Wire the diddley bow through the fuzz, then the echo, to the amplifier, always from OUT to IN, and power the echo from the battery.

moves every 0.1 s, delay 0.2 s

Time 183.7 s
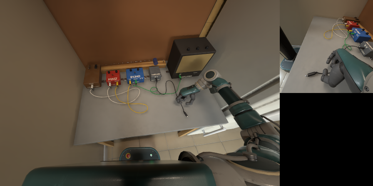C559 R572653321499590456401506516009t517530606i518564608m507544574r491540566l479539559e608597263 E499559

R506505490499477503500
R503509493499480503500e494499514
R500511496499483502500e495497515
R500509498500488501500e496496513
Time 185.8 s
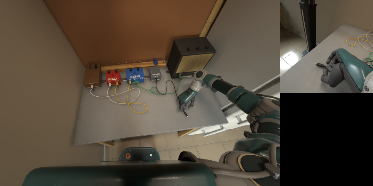C559 R576658316516590459407500463009t517530606i518564608m507544574r491540566l479539559e610582278 E499559

Re499486510
hold
hold
hold
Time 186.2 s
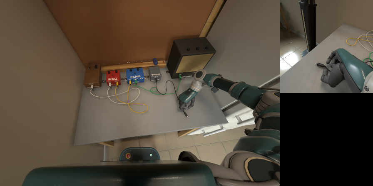C559 R577659316516590459407500463009t517530606i518564608m507544574r491540566l479539559e610575281 E499559

hold
R498506490500498500500
R497512482501497500500
R497515482501497500500
R498513489500498500500
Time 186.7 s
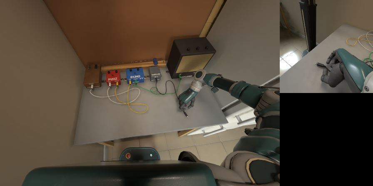C559 R576659315516590459407500462009t517530606i518564608m507544574r491540566l479539559e610575281 E499559

R498513495e496504503
R499511498500499500500
R499506499
hold
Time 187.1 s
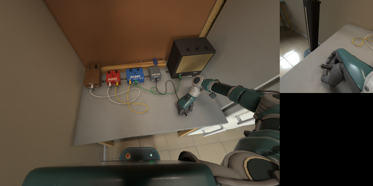C559 R576665310518590460409500459009t517530606i518564608m507544574r491540566l479539559e610577280 E499559

hold
Rt499503500i500498500
Rt500505500i501495500
hold
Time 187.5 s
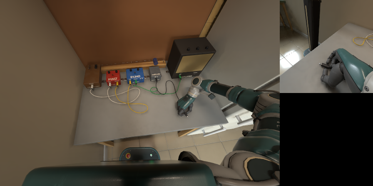C559 R576667310518590460409500459009t518530606i518564608m507544574r491540566l479539559e610577281 E499559

Ri501495500
Ri500495500
Ri499500500
Rt500501499i500498499m500500499
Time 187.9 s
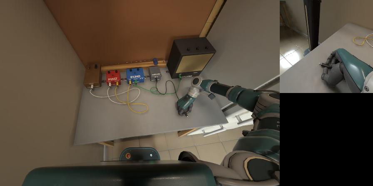C559 R576667310518590460409500459002t518534606i519558608m507544574r491540566l479539559e610577281 E499559

Rt500505497i501495497m500500497r500500497l500500498
Rt500507496i501492496l501500497
Rm500500497
Rt501508497i502492497m500500497r499500497l501501498
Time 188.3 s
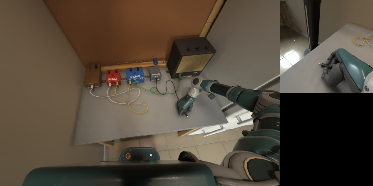C559 R576667310518590460409500459001t518535605i519557607m507544572r491540564l478539558e610577281 E499559

Rm500500497l500500498
Rm500500497r500500497l500500498
Rm500500497r500500497l500500498
Rt500510496i500490495m500500497l500501498
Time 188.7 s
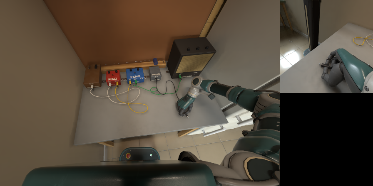C559 R576667310518590460409500459000t518535605i520556607m507544568r490540561l479540555e610577281 E499559

R500495499t501511495i501489494m500500497r500501497l500501498
R500490499t501512494i502489494m500500497l500501498
R499485499500503499500t501511495i501490495m500501498l500501498
R498482499501507499500t502507496i495494496m500501498r500501499
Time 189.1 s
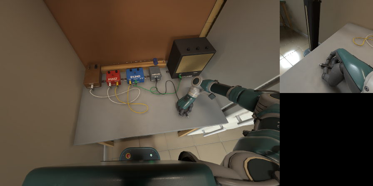C559 R576666310518590460409500459000t518535606i523556608m507544565r490541558l478541553e610577281 E499559

R497478501501512499500t503506497i495496498
R495476503501517498500t503506497r499501499
R490483506500521497500i500495498r499501499
R485492508500523497500r500502499
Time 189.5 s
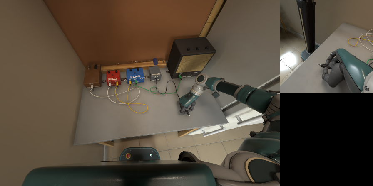C559 R575658310514590459405502470001t518535606i519556608m507545562r490542556l478542551e614573277 E499559

R482498510500524497500
R482499510500524497500e504495495
R482499510500524497500i501494496
R482499510500524497500t501508496i501493495
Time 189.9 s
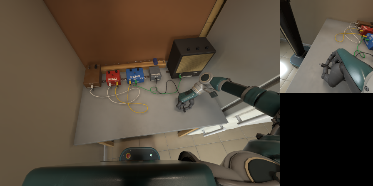C559 R569655314504590456400506503001t518535606i518556608m507545562r490543556l478542551e617571273 E499559

R482499510500523497500t501509496i502492495
R482500510500523497500t501510495i502491495
R482500510499524497500t501509496i502492496
R482500510499524498500t501508496i501493496
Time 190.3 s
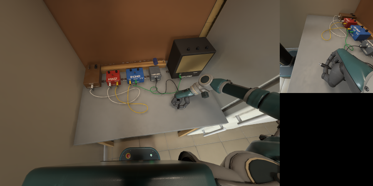C559 R561654318493589456407510536000t518535606i519556608m507545562r490543556l478542551e618569271 E499559

R482499510499524498500t501506498i500495497
R482499509499523497500
R482499509498523497500e500494503
R482499510498524498500
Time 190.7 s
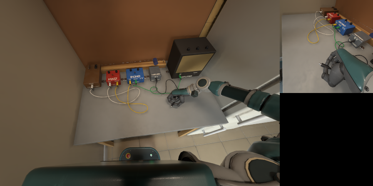C559 R554655323481589458425514565000t519535606i519556608m507545562r490543556l478542551e619568269 E499559

R482500510498524498500
R482500509498524498500
R481499509497524499500
R481499509497524499500t500506497i501494497
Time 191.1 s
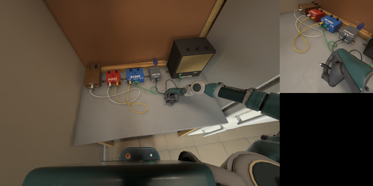C559 R546655328471589464451519585000t519535606i518556608m507545562r490543556l478542551e619566271 E499559

R481500509497524499500t500505497
R481499509498524499500
R482499510497524499500
R482499510497524500500t501506497i501494496
